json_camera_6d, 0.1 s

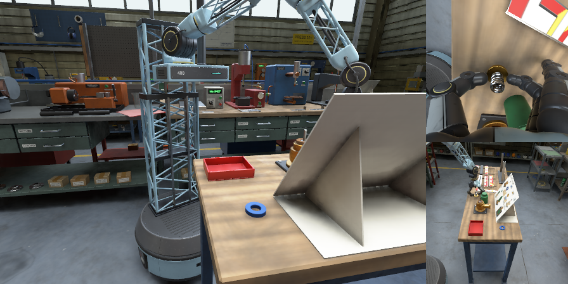R 490 45 766, 4 98 20, 39 17 -90, 36, tips 0 -30 158, 30 99 175, 0 29 161, -30 99 175. Camera 287, 0 -96 -29
{"arm": {"position": [0.490, 0.045, 0.766], "rotation": [0.920, -0.112, 0.376, 0.390, 0.173, -0.904], "gripper": 0.036, "thumb": [0.000, -0.030, 0.158], "index": [0.030, 0.099, 0.175], "middle": [0.000, 0.029, 0.161], "ring": [-0.030, 0.099, 0.175]}}

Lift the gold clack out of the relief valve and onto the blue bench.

{"arm": {"position": [0.491, 0.049, 0.768], "rotation": [0.919, -0.113, 0.377, 0.392, 0.171, -0.904], "gripper": 0.021, "thumb": [0.000, -0.023, 0.155], "index": [0.030, 0.099, 0.175], "middle": [0.000, 0.018, 0.156], "ring": [-0.030, 0.099, 0.175]}}
